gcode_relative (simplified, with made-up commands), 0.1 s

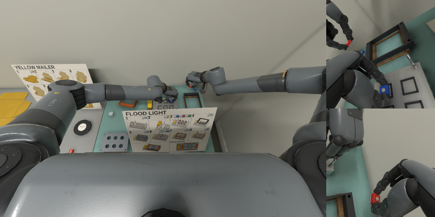R 600 -188 116, 21 -10 -97, 67 74 7, 6, tips 16 30 124, 25 60 125, 6 45 66, -13 42 59. L 524 -57 48, 0 0 -100, -35 94 0, 5, tips 16 -31 124, 25 -61 125, 6 -45 63, -14 -43 56. Base. Head 0 62. Camera 114 0 689, 47 0 -88, 0 -100 0

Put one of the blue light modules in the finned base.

T1 G91 G1 X0.0 Y0.0 Z0.0 A0.0 B0.0 C0.0 S0.0
T2 G91 G1 X0.0 Y0.0 Z0.0 A0.0 B0.0 C0.0 S6.2
T2 M100 (thumb) -0.2 1.5 0.2
T2 M100 (index) 0.0 -1.2 -0.3
